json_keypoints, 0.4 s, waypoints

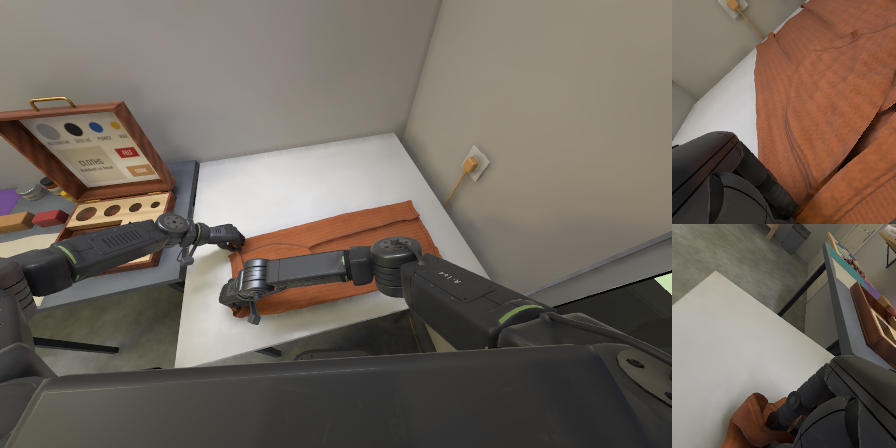R 298 253 795, 0 0 -100, 7 100 0, 0, tips 12 29 104, 21 38 104, 2 39 106, -11 38 102, -23 40 92. L 476 294 795, 3 -8 -100, -40 91 -9, 1, tips 10 -28 105, 14 -41 105, 4 -43 105, -11 -38 102, -23 -40 92. Base. Head -3 56. Camera 122 -3 1439, 56 -3 -83, -5 -100 0
{"right": {"points": [298.6, 252.2, 915.0, 297.7, 242.6, 794.9, 299.1, 262.5, 795.0], "thumb": [12.3, 28.6, 104.4], "index": [21.1, 37.9, 104.1], "middle": [1.8, 39.4, 105.6], "ring": [-10.8, 38.0, 102.2], "little": [-23.4, 39.9, 92.2]}, "left": {"points": [471.9, 303.3, 914.9, 471.7, 303.6, 794.4, 480.2, 284.2, 796.2], "thumb": [9.7, -28.1, 105.0], "index": [14.5, -41.1, 104.9], "middle": [3.8, -42.8, 105.1], "ring": [-10.9, -38.5, 102.0], "little": [-23.3, -39.7, 91.9]}, "base": [0.0, 0.0, 0.000], "head": [-0.052, 0.980]}

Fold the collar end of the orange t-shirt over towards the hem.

{"right": {"points": [298.6, 255.1, 928.3, 297.9, 243.5, 808.4, 299.3, 263.5, 808.2], "thumb": [14.7, 48.7, 97.1], "index": [15.9, 29.5, 100.0], "middle": [3.6, 32.4, 101.8], "little": [-23.3, 39.9, 92.2]}, "left": {"points": [472.4, 304.3, 927.1, 472.0, 304.1, 806.7, 480.0, 285.9, 808.4], "thumb": [14.4, -50.4, 97.0], "index": [16.1, -30.2, 101.3], "middle": [3.8, -36.9, 103.1], "ring": [-10.7, -38.7, 101.7], "little": [-23.2, -39.7, 91.9]}, "base": [-0.1, 0.0, 0.000]}
